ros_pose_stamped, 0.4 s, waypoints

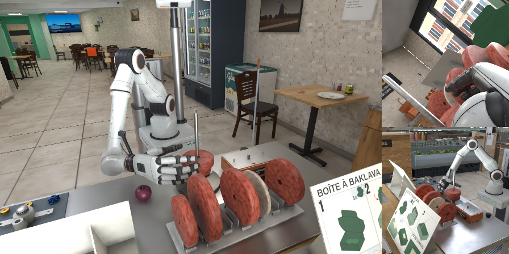R 526 -91 147, 10 99 2, 98 -10 14, 136, tips 21 -15 175, 30 146 178, 6 149 178, -18 149 173, -40 144 147. Camera 1181 -394 571, -82 41 -40, 46 89 -4
pose: {position: {x: 0.5257, y: -0.0909, z: 0.1466}, orientation: {x: -0.486, y: -0.505, z: -0.562, w: 0.440}}
gripper: {position: 0.1363}
thumb: {thumb_x: 0.0213, thumb_y: -0.0150, thumb_z: 0.1754}
index: {index_x: 0.0296, index_y: 0.1455, index_z: 0.1779}
middle: {middle_x: 0.0056, middle_y: 0.1488, middle_z: 0.1780}
ring: {ring_x: -0.0179, ring_y: 0.1494, ring_z: 0.1728}
little: {little_x: -0.0396, little_y: 0.1443, little_z: 0.1468}

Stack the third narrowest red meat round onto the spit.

pose: {position: {x: 0.5390, y: -0.1350, z: 0.2072}, orientation: {x: -0.532, y: -0.554, z: -0.506, w: 0.393}}
gripper: {position: 0.1359}
thumb: {thumb_x: 0.0214, thumb_y: -0.0258, thumb_z: 0.1701}
index: {index_x: 0.0296, index_y: 0.1569, index_z: 0.1719}
middle: {middle_x: 0.0056, middle_y: 0.1578, middle_z: 0.1731}
ring: {ring_x: -0.0179, ring_y: 0.1584, ring_z: 0.1678}
little: {little_x: -0.0396, little_y: 0.1553, little_z: 0.1408}
